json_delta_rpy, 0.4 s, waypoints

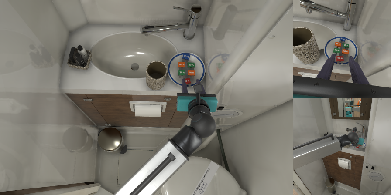R 1068 138 83, 52 53 -67, 71 -70 0, 44. Camera 713 8 999, 20 21 -96, 72 -69 0

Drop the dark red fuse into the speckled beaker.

{"arm": {"position": {"x": 14.0, "y": 20.0, "z": -46.1}, "rotation": {"roll": 0.3, "pitch": -0.4, "yaw": 1.1}, "grip": 0.31}}
